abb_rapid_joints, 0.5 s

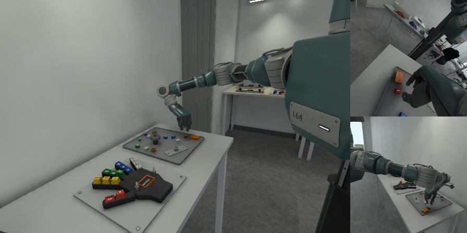R joints 66 77 -81 73 111 -109 -146, 354 -481 61, -6 4 -100, -79 61 7, 9, tips 15 29 124, 15 64 125, 6 43 74, -10 40 66, -22 39 60. Torso joints 722. Base. Camera 385 355 407, 2 -95 -31, -100 -1 -3
MoveAbsJ [65.9,77.0,-80.7,72.8,111.3,-109.3,-145.9], vmax, fine, tool0;
g_MoveTo 9.2;
Set_thumb [14.9,29.4,124.1];
Set_index [15.5,64.0,125.5];
Set_middle [6.2,43.3,74.1];
Set_ring [-10.2,39.9,66.3];
Set_little [-21.6,38.9,59.8];
Set_torso [721.6];
Set_base [0.0,0.0,0.0];

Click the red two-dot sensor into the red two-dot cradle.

MoveAbsJ [63.9,76.1,-81.4,71.3,109.8,-107.8,-149.4], vmax, fine, tool0;
g_MoveTo 9.1;
Set_thumb [15.0,29.2,124.2];
Set_index [15.3,63.3,125.4];
Set_middle [6.1,43.6,73.5];
Set_ring [-10.2,39.8,66.2];
Set_little [-21.1,39.1,59.3];
